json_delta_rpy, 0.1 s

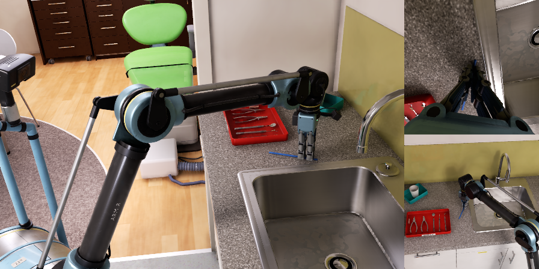R 485 753 20, 0 0 -100, 31 -95 0, 5. Camera 1026 -324 752, -59 65 -48, 76 65 -6

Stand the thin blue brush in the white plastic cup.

{"arm": {"grip": 0.00}}
